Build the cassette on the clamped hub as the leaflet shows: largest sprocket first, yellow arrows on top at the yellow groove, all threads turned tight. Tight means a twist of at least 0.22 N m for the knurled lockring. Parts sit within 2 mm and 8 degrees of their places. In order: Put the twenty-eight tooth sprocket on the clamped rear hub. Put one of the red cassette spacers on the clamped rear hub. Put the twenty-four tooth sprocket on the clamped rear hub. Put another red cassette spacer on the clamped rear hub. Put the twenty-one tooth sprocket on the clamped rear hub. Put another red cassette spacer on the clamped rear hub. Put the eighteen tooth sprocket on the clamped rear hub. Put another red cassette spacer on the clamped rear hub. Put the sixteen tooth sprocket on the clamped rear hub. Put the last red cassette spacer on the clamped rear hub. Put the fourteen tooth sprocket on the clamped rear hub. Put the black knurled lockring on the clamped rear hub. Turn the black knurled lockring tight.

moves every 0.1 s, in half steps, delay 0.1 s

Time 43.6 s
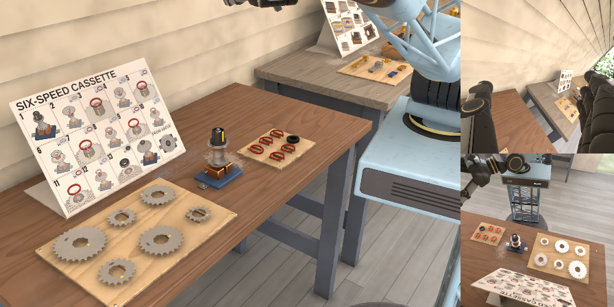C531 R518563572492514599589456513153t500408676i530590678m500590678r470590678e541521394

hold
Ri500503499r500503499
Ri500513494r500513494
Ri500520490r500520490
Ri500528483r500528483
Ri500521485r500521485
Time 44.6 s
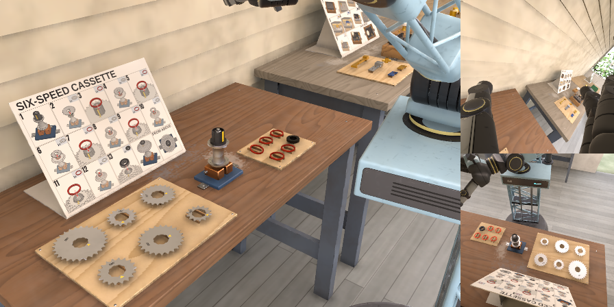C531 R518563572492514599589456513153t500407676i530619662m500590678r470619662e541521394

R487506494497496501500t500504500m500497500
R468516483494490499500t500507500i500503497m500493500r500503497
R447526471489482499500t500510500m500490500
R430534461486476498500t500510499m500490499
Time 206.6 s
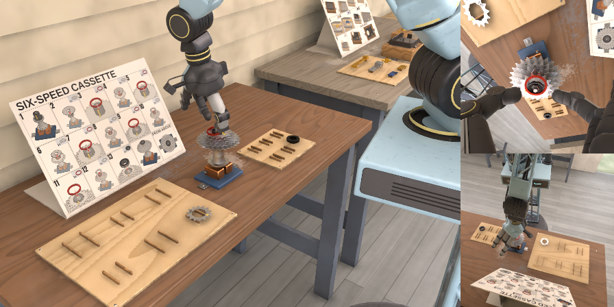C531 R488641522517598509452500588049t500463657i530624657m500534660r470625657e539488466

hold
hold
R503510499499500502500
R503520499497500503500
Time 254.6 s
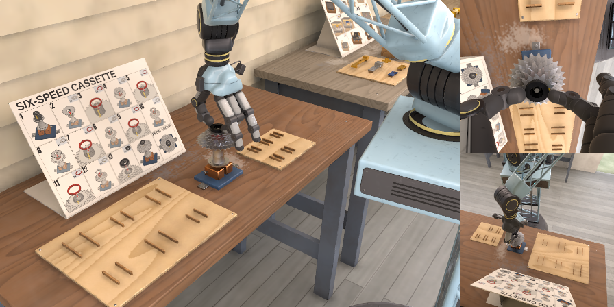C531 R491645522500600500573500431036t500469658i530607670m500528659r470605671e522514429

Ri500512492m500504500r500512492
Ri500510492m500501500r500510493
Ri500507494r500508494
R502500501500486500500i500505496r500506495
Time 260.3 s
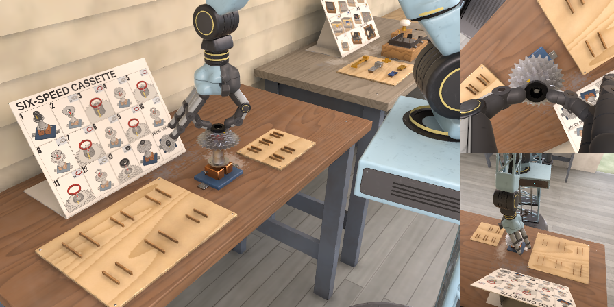C531 R491644522500600500401500490032t500470658i530616664m500525660r470616664e548483481

R499502497500604500500
R499502497500602500500t500508497i500495503m500489496r500495503e477514454
R497502497500602500500t500509497i500495503m500488495r500495503
R497502497500604500500t500510496i500495503m500487494r500495503
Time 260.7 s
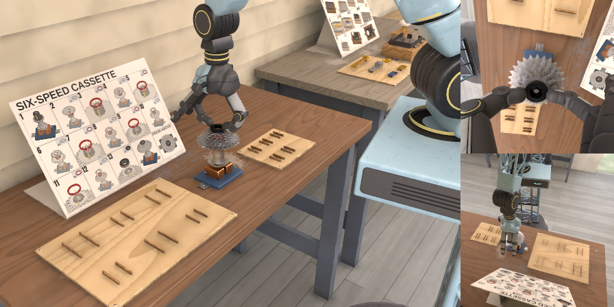C531 R491644522500600500421500561032t500470658i530616664m500525660r470616664e544485472

R498502499498604499500i500496503m500486494r500496503
R498502499498604499500e474522451
R498504499500604500500t500510495i500496503m500484493r500496503
R499504497501604498500
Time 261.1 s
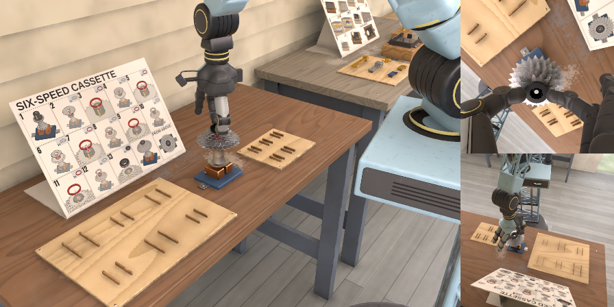C531 R491644522500600499484501599031t500471658i530610668m500525660r470610668e539488463

R499504497501602498500t500511495i500497502m500482493r500497502
R499504497499602497500e470532445
R499504497500602500500t500512494i500498501m500481491r500498501
R499504497500600500500
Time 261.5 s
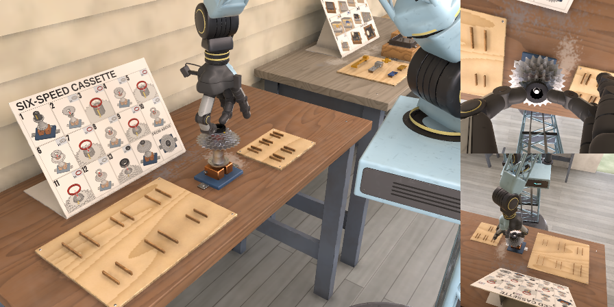C531 R491644523500600500564500577031t500471658i530606671m500525660r470606671e533495449

R499504497498598499500t500513493i500498501m500479490r500498501e470540449
R499504497498596499500i500497501r500497501
R500504496499594497500t500514493i500497502m500477489r500497502
R500504496498594499500
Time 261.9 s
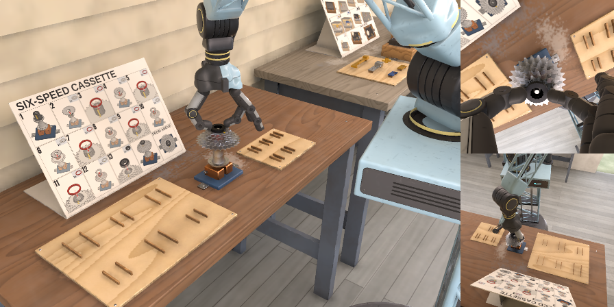C531 R491644523500600500599500517031t500472658i530603672m500526660r470603672e528503439

R498504495500594500500i500497501m500476488r500497501e474544455
R498504495500594500500t500515492i500497501
R498504495499592497500i500497501m500475487r500497501
R498504495498572499500e481540469
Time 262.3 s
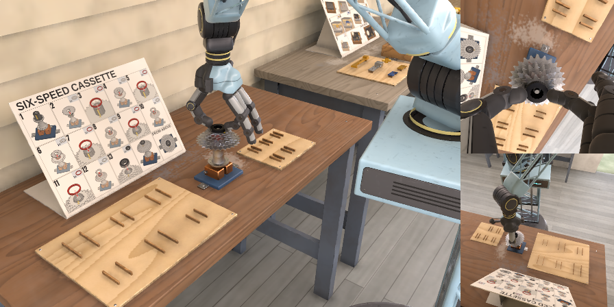C531 R491644523500600500587501451031t500472658i530600674m500526660r470600674e523511431

R497504497500536500500t500516491i500498501m500473486r500498501
hold
Rt500517491i500497502m500472485r500497502
hold
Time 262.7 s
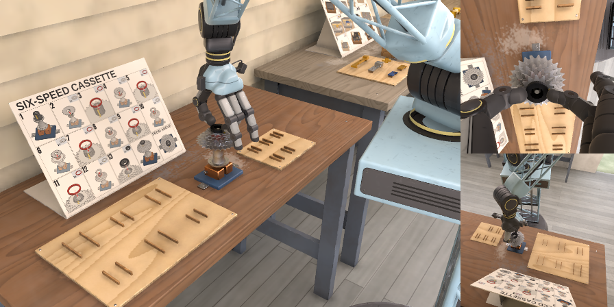C531 R492644523500600501572501431031t500472658i530598674m500526660r470598674e522514428

Rt500509496i500499500m500485494r500499500
Rt500500499i500501499m500499500r500501499
Rt500499500i500502499m500501500
Rt500499500i500502499r500502499
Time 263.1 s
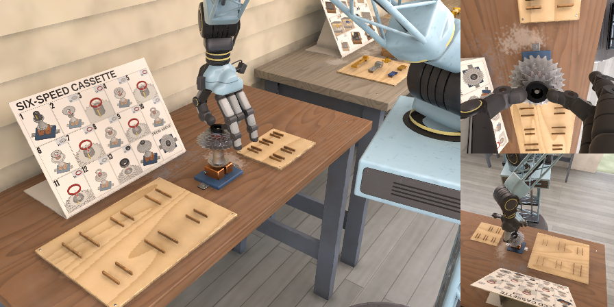C531 R491644522500600500572501431032t500471658i530597675m500526660r470597675e522514428

Rt500498500m500501500
Rt500498500m500502500
Rt500494500i500502499m500506500r500502499
Rt500492500i500513493m500510500r500513493
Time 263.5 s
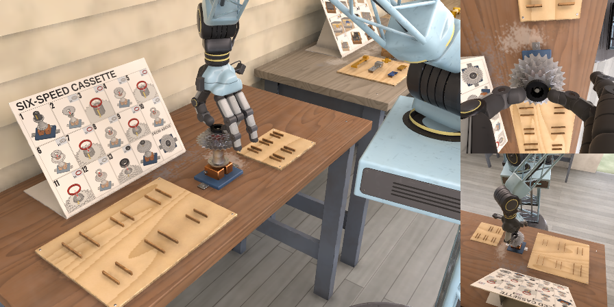C531 R491644522500600500573500431035t500470658i530598674m500528660r470598674e522514428

Rt500494500i500519488m500507500r500519488
Ri500519488m500503500r500519488
Ri500513491r500514490
Ri500508494r500508494
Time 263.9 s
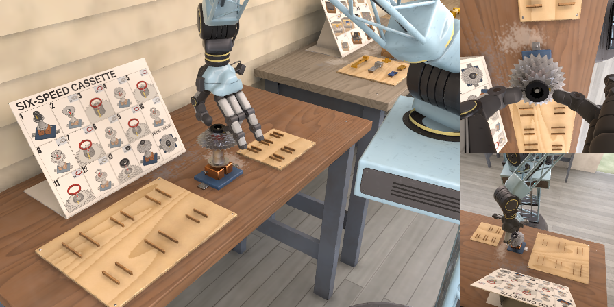C531 R491645522500600500573500431049t500464658i530619662m500535660r470618662e522514428

Rr500505496
Ri500502498
R500500500500480500500i500502498
R500500500500444500500
